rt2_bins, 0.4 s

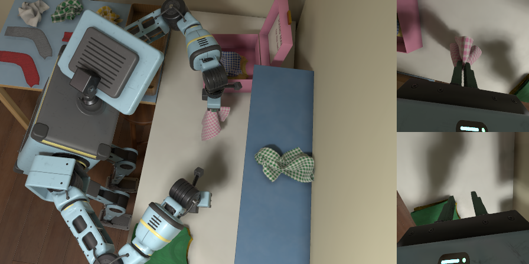R 518 -228 993, 20 18 -96, 98 0 21, 39. L 520 152 996, 1 1 -100, 8 -100 -1, 7. Base. Camera 578 -639 2399, -7 43 -90, 99 13 -1

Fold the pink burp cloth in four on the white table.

0 128 128 128 128 128 128 166 128 128 128 128 128 128 244 128 128 128
